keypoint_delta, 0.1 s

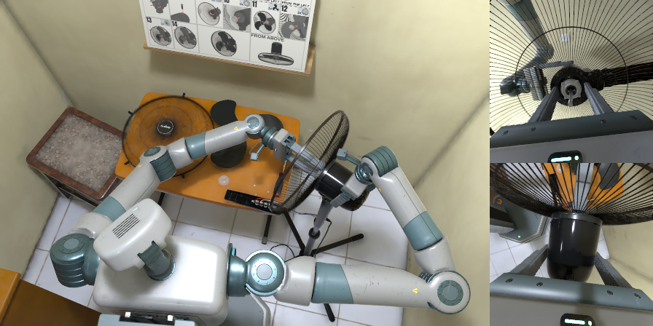R 272 1276 525, -14 98 13, 63 -1 78, 108. L 196 1271 587, 78 1 -63, 1 100 3, 66. Base. Camera 2259, -3 90 44, 100 3 0

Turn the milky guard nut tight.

R500500500505500507493501492 L501499500498501498501501501 B500500500
